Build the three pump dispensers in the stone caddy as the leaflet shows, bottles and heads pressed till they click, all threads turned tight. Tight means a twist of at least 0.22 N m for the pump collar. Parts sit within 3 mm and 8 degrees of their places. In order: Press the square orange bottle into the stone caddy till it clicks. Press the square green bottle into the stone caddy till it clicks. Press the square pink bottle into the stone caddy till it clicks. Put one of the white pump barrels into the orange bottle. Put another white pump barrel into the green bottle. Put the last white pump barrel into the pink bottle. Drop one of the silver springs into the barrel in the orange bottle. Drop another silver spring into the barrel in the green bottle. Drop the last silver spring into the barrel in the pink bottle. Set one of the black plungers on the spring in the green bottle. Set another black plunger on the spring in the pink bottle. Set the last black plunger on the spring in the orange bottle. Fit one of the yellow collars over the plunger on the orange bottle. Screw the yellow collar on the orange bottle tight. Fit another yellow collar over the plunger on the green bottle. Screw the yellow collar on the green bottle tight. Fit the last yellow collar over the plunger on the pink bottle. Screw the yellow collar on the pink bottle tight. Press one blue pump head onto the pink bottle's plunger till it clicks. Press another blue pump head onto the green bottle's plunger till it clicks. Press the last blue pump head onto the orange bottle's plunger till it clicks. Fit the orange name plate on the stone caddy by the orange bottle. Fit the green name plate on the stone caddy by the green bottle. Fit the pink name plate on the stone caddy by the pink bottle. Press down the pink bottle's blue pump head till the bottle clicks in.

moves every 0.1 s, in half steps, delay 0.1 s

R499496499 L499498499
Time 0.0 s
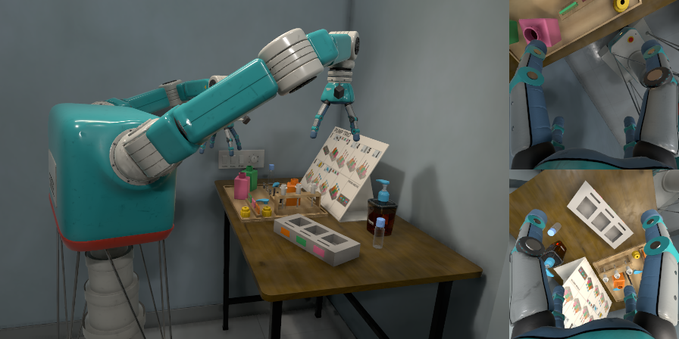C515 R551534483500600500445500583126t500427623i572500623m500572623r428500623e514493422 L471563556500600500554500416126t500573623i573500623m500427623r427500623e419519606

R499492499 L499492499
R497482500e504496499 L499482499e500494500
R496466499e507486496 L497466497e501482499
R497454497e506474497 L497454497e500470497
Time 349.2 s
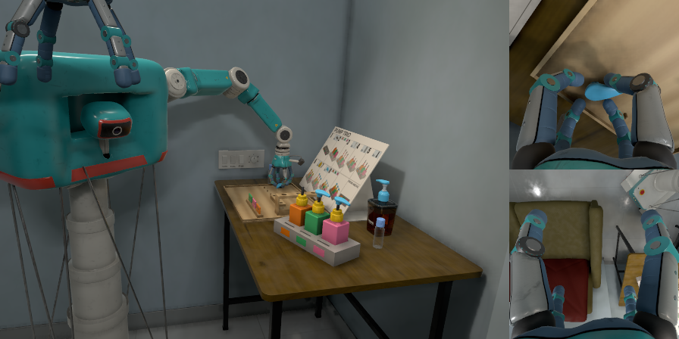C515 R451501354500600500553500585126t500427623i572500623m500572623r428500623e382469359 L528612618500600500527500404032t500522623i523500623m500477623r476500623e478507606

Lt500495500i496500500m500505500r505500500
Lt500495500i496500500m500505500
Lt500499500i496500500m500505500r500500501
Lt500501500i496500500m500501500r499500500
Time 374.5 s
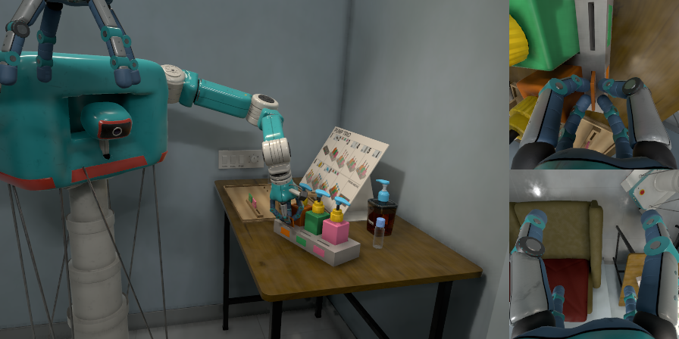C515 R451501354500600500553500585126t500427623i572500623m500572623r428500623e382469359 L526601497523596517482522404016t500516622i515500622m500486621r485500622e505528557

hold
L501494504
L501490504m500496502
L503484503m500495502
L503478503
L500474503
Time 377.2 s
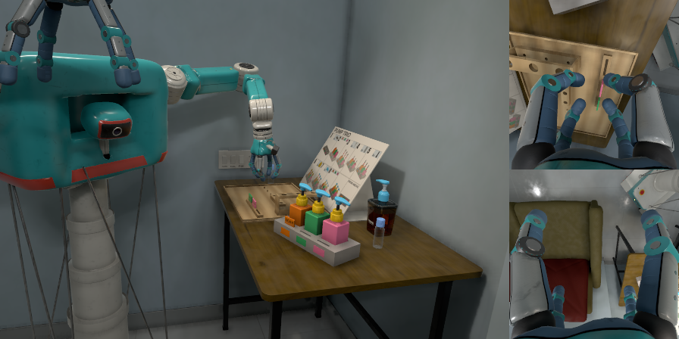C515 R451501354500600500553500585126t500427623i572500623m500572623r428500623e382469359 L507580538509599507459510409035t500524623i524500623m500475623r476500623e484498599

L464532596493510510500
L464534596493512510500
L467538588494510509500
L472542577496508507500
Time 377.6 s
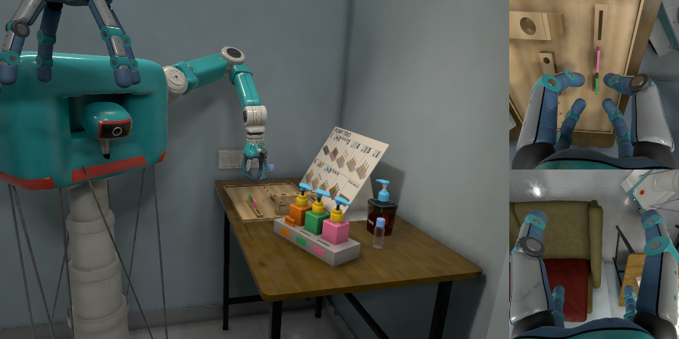C515 R451501354500600500553500585126t500427623i572500623m500572623r428500623e382469359 L499589558502600501451502413035t500524623i524500623m500475623r476500623e472486606

L482542552497506506500
L490536530499504501500
L496520510
L499504501
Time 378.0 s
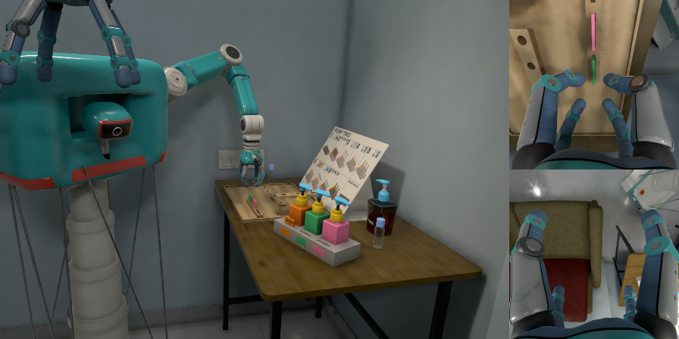C515 R451501354500600500553500585126t500427623i572500623m500572623r428500623e382469359 L496596566500600500448500415035t500524623i524500623m500475623r476500623e471487606

hold
hold
L501512496t500491500i492500500m500508500r508500500
L503528494500498500500t500488500i489500500m500511500r512500500
L501538496t500487500i488500500m500512500r512500500
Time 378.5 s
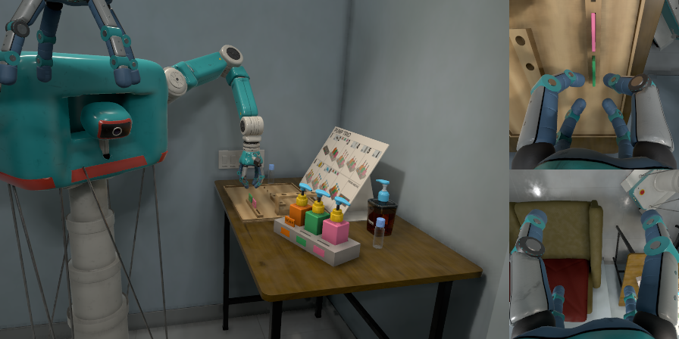C515 R451501354500600500553500585126t500427623i572500623m500572623r428500623e382469359 L496599565500600500448500414028t500520624i521500623m500479623r479500623e473490606

L501540499500498500500t500494500i495500500m500506500r506500500
L500534500t500496500i494500500m500505500r506500500
L499522501t500497498i496500498m500503498r504500498
L499510501t500493496i490500495m500509495r510500495
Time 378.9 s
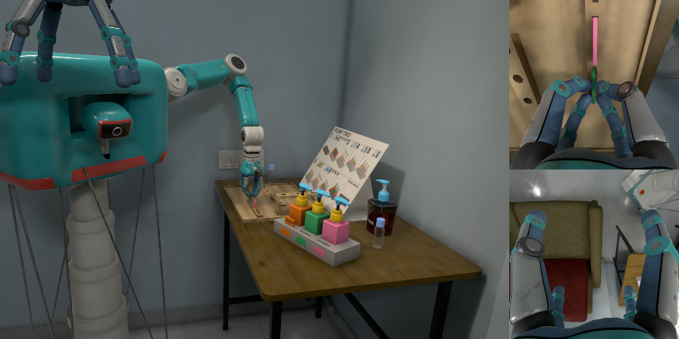C515 R451501354500600500553500585126t500427623i572500623m500572623r428500623e382469359 L497607565500600500449500414010t500511624i512500624m500487623r488500624e476497606

Lt500489494i485500492m500515492r514500492
Lt500488494i484500491m500516491r515500491
Lt500489494
Lm500514492
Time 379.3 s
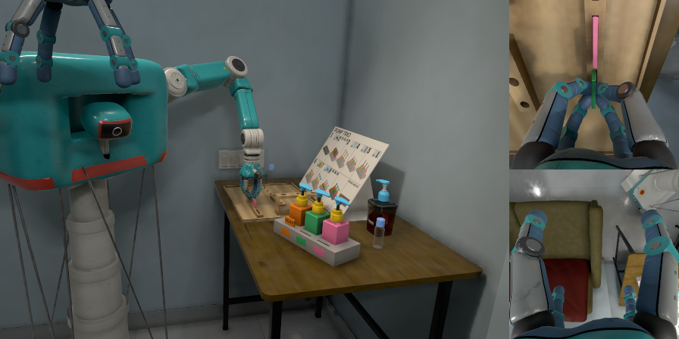C515 R451501354500600500553500585126t500427623i572500623m500572623r428500623e382469359 L497608565500600500449500414004t500508622i510500622m500490622r491500622e476497606

hold
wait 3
L500478500
L499458499
L497446500500498500500
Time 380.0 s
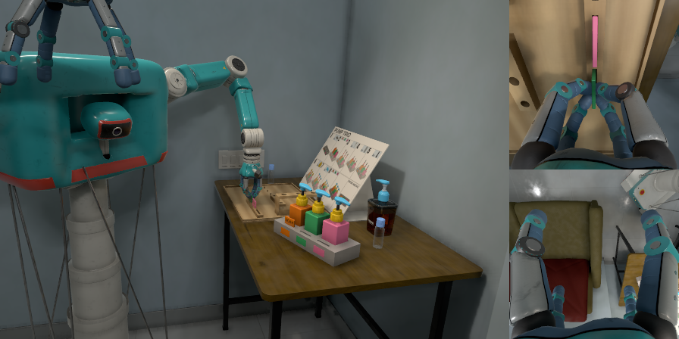C515 R451501354500600500553500585126t500427623i572500623m500572623r428500623e382469359 L497605565500600500450500414004t500508622i510500622m500490622r491500622e475494606

L499442499
L503448486501496499500
L507460467503494497500
L515480439507492496500
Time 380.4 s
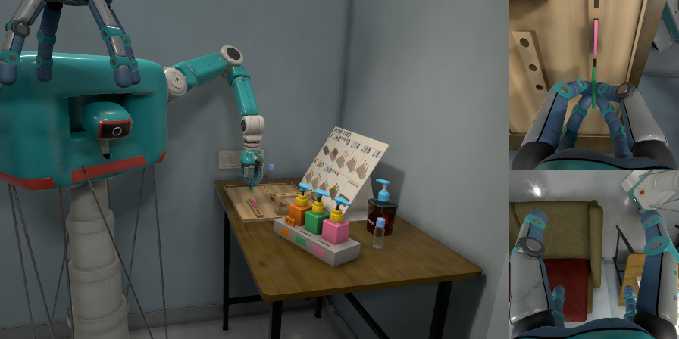C515 R451501354500600500553500585126t500427623i572500623m500572623r428500623e382469359 L497594563501600501452501412004t500508622i510500622m500490622r491500622e472488606

L522496415510490496500
L525502404511490494500e569582461
L525500404511490491500e570578448
L523498402511492491500e567576437
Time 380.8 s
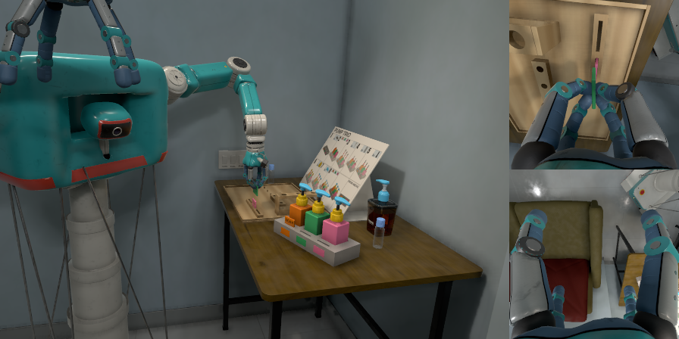C515 R451501354500600500552500585126t500427623i572500623m500572623r428500623e382469359 L502593544505600508458510410004t500508622i510500622m500490622r491500622e486504598

L522500404511492491500e564574423
L526498402510492490500
L525498404510492490500
L525498404511490491500
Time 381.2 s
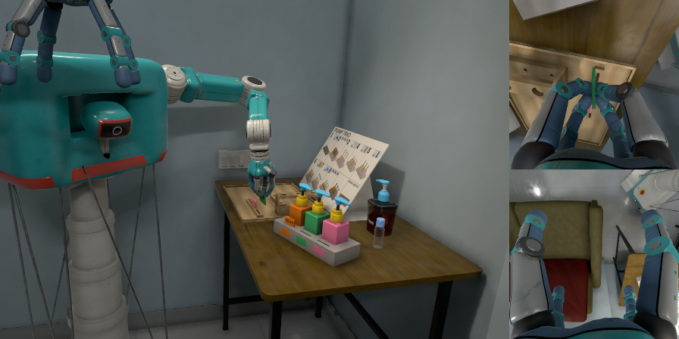C515 R451501354500600500553500585126t500427623i572500623m500572623r428500623e382469359 L508593522511598517465520408004t500508622i510500622m500490622r491500622e499519580

L525498404511490491500
L532498408508492491500
L542500412504492493500
L550500418500492494500
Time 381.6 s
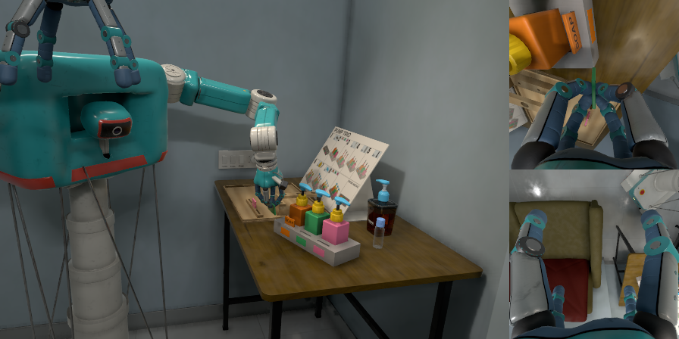C515 R451501354500600500553500585126t500427623i572500623m500572623r428500623e382469359 L515593501515596525474528408004t500508622i510500622m500490622r491500622e505526556

L559500423499492496500
L565504437497492497500
L566508453497492497500t500489493i485501491r513501492
L556508474497494497500
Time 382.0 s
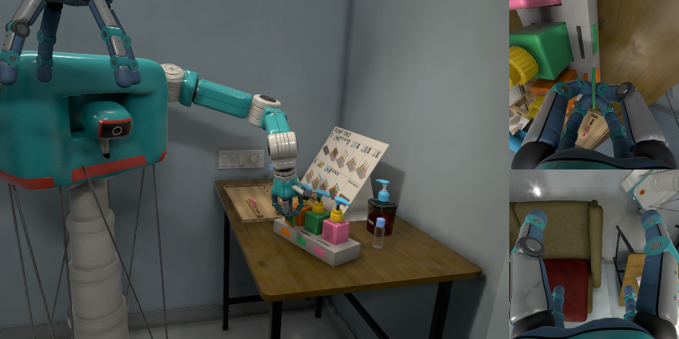C515 R451501354500600500553500585126t500427623i572500623m500572623r428500623e382469359 L529595486516595526480529406004t500508622i510500622m500490622r491500622e506528540

L538506490
L520502497
hold
L499496501i485501490r513501492
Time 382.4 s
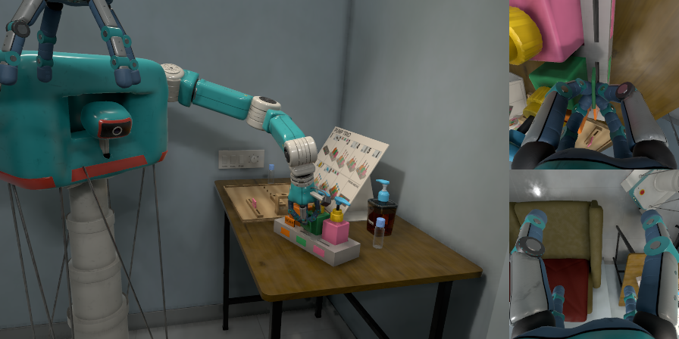C515 R451501354500600500553500585126t500427623i572500623m500572623r428500623e382469359 L536596483516595526482528406004t500508622i510500622m500490622r491500622e506528537

Li485501490r513501492
Li485501491m500513493r513501493
Li485501491r513501492
L497500500501498499500i485501491r513501492
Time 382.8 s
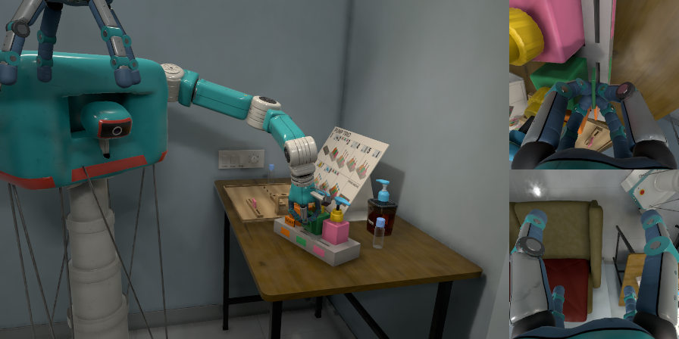C515 R451501354500600500553500585126t500427623i572500623m500572623r428500623e382469359 L536596483516595525482528406004t500508622i510500622m500490622r491500622e506528537

L494506497504498499500i485501491r513501492
L494508497506498500500i485501491r513501492
L496508499i485502491r513502492
L499506499i485502491r513502492
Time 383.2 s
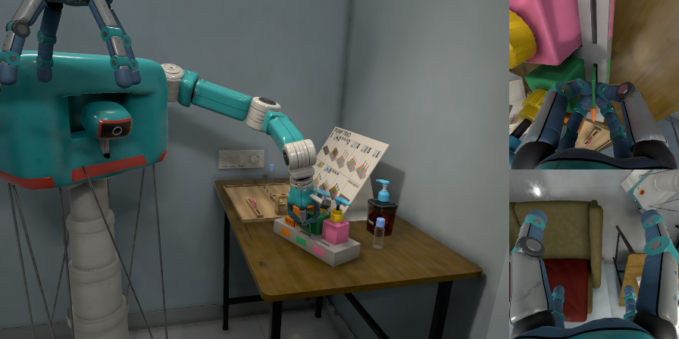C515 R451501354500600500553500585126t500427623i572500623m500572623r428500623e382469359 L535598482516594528484531406004t500508622i510500622m500490622r491500622e505529534

L499504501i485502491r513502492
L500502500i485502491r513502492
L503500497i485502491r513502492
L501498496i485502491r513502492
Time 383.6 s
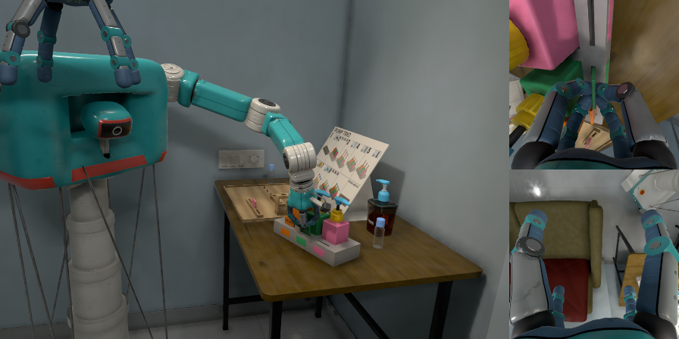C515 R451501354500600500553500585126t500427623i572500623m500572623r428500623e382469359 L535599482516595528484531406004t500508622i510500622m500490622r491500622e505530534

L500498497i485502491r513502492
L500498500497500497500i485502491r513502492
L499500501493500493500i485502491r513502492
L499504504487500490500i485502491r513502492
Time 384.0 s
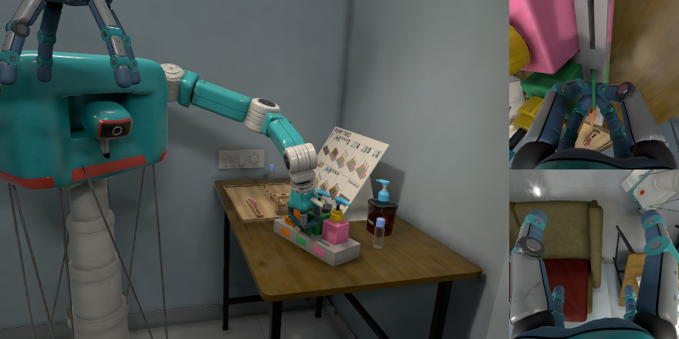C515 R451501354500600500553500585126t500427623i572500623m500572623r428500623e382469359 L536600482517595527484530406004t500508622i510500622m500490622r492500622e505530535

L497504506486500492500i485502491r513502493
L497502506490500493500t500489493i485502491r513502493
Li485502491r513502493
L500500500i485502491r513502492
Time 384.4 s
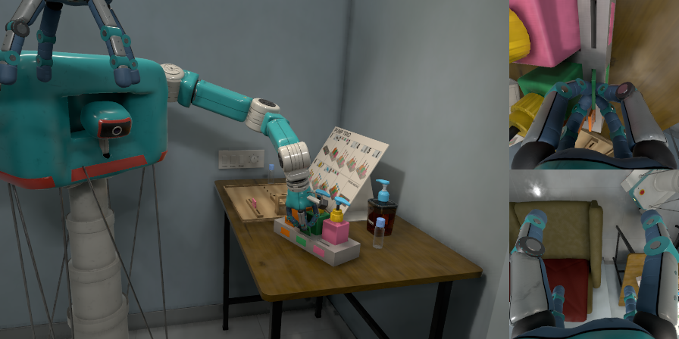C515 R451501354500600500553500585126t500427623i572500623m500572623r428500623e382469359 L535600483523595520486523404004t500508622i509500622m500490622r492500622e505530540

L500500500499500499500i485502491r513502492
Li485502491m500514492r513502492
Li485502491r512502493
Lt500494497i492501496m500507497r506501497
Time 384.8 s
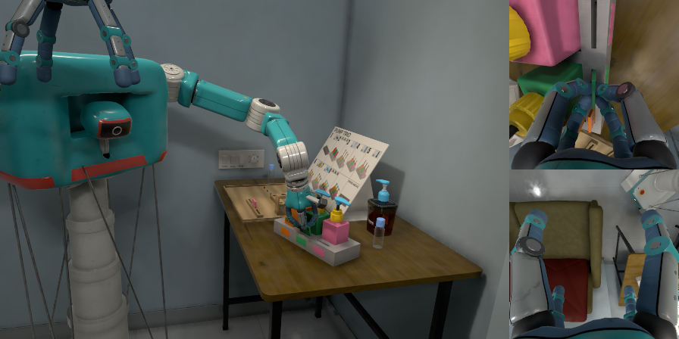C515 R451501354500600500553500585126t500427623i572500623m500572623r428500623e382469359 L535600483523595519486523404004t500508622i510500622m500490622r492500622e505530540

Lt500500501i499500500m500501500r501500500
Lt500502500i501500500m500499500r499500500
Lt500503500i503500500m500498500r498500500
Lt500504499i504500499m500497499r496500499
Lt500506500i505500500m500495500r495500500
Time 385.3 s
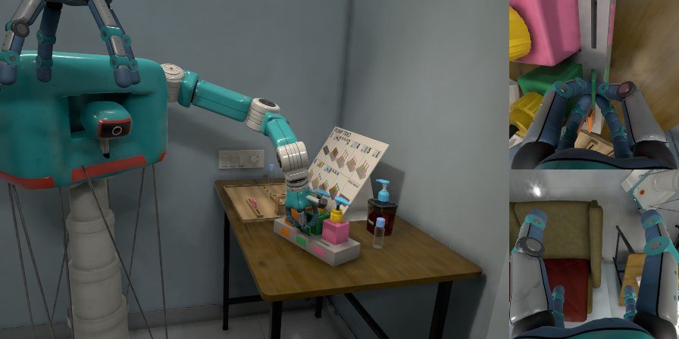C515 R451501354500600500553500585126t500427623i572500623m500572623r428500623e382469359 L535600482523595519486523404009t500511623i512500622m500488622r489500622e505530540

Lt500506501i506500501m500494501r494500501
Lt500504501i503500501m500495501
Lm500498501
hold
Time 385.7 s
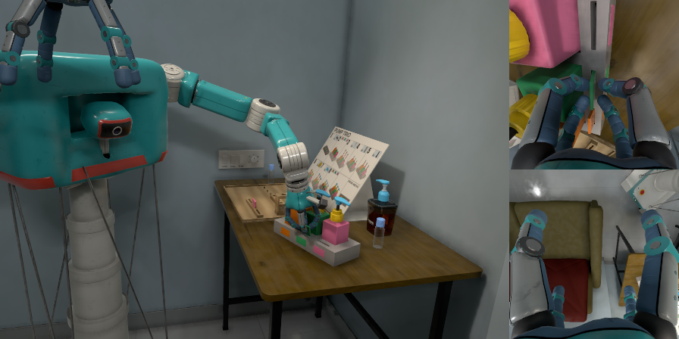C515 R451501354500600500553500585126t500427623i572500623m500572623r428500623e382469359 L535601482523595519486523404021t500517623i517500623m500482623r484500623e505530540

Li501500501
L500496503
L503492503
L503488503
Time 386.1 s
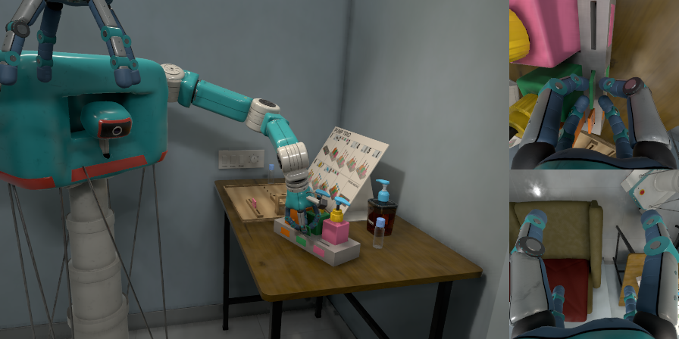C515 R451501354500600500553500585126t500427623i572500623m500572623r428500623e382469359 L536600482523595519486523404021t500517623i516500623m500482623r483500623e505530540

L500482503500500500500
L499474501i502500501
L499474501i503500501
hold
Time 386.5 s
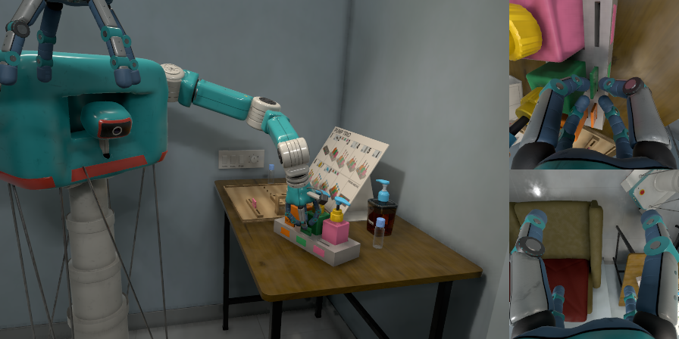C515 R451501354500600500553500585126t500427623i572500623m500572623r428500623e382469359 L536596483523595519485523404021t500517623i516500623m500483623r483500623e506528541

hold
L497498500i501500500
hold
hold
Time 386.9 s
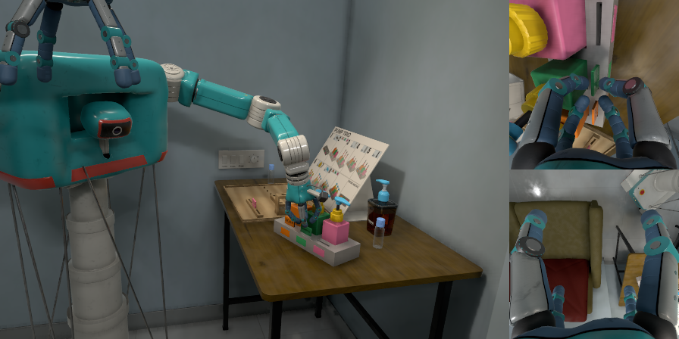C515 R451501354500600500553500585126t500427623i572500623m500572623r428500623e382469359 L535596482523595519486523404021t500517623i518500624m500483623r483500623e506528541

Li499500500
hold
hold
hold
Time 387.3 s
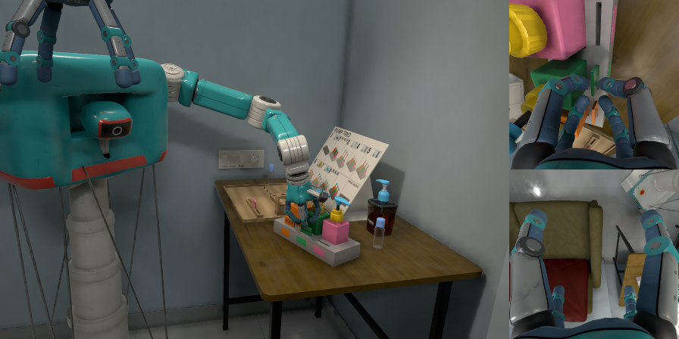C515 R451501354500600500553500585126t500427623i572500623m500572623r428500623e382469359 L535596482523595519486523404021t500517623i517500624m500483623r483500623e506528541

hold
hold
hold
hold
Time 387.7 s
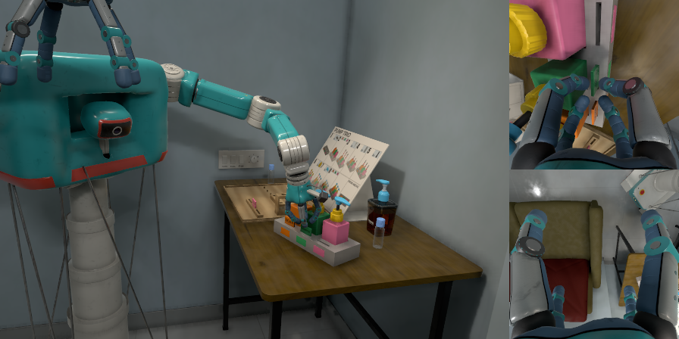C515 R451501354500600500553500585126t500427623i572500623m500572623r428500623e382469359 L535596482523595519486523404021t500517623i517500624m500483623r483500623e506528541

hold
hold
hold
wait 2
L489486494t500507500i507500500m500493500r492500501
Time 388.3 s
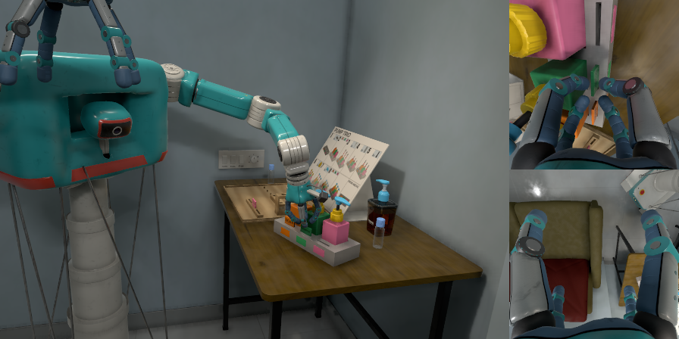C515 R451501354500600500553500585126t500427623i572500623m500572623r428500623e382469359 L535596482523595519486523404021t500517623i517500624m500483623r483500623e506528541

L482472487
L486458492t500506500r494500500
L494446497
L499426501500504500500
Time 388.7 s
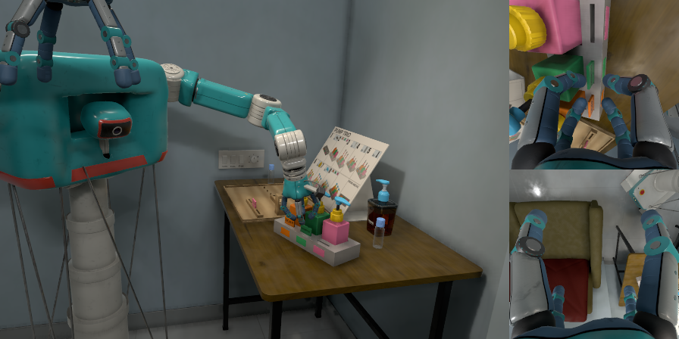C515 R451501354500600500553500585126t500427623i572500623m500572623r428500623e382469359 L533590481523595519486523404034t500524623i523500623m500477623r476500623e507524541

L496408504500508503500
L489410520500508506500
L479422541499510507500
L467460568497510509500
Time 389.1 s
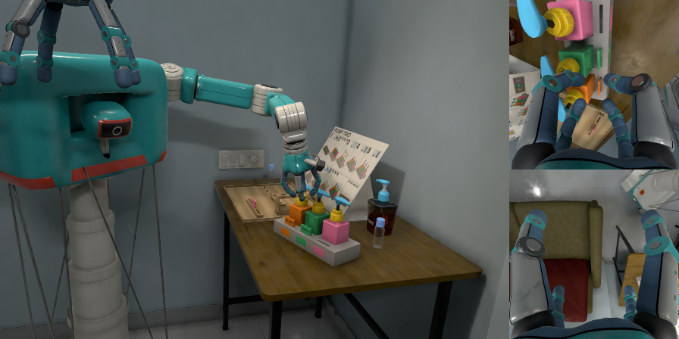C515 R451501354500600500553500585126t500427623i572500623m500572623r428500623e382469359 L532572484522596518480522405035t500524623i524500624m500476623r476500623e508515548

L458494588496510510500
L454514595494510511500
L456518594494510511500
L456520594496512510500
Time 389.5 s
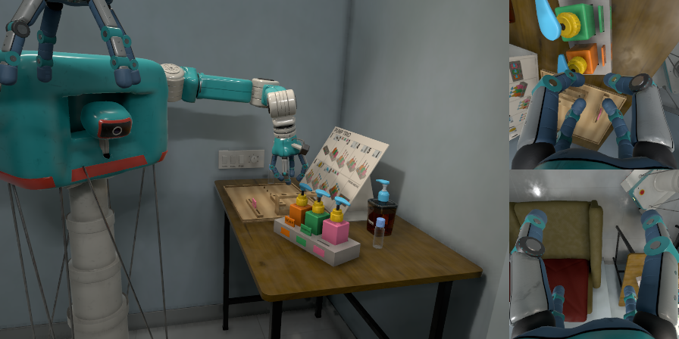C515 R451501354500600500553500585126t500427623i572500623m500572623r428500623e382469359 L523571502516598513471517406035t500524623i524500624m500476623r476500623e503512570

L454520595496512510500
L456518597494510511500
L456518594493510510500
L457520592493510510500
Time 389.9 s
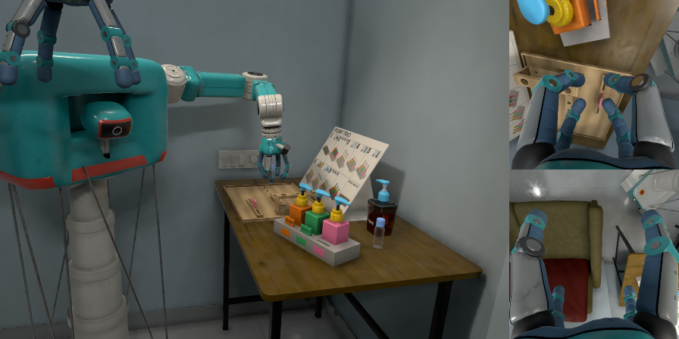C515 R451501354500600500553500585126t500427623i572500623m500572623r428500623e382469359 L513576523509599507461510408035t500525623i524500624m500476623r476500623e492505591

L456520594493510510500
L458526591493510510500
L460534587493510510500
L469552568497510506500
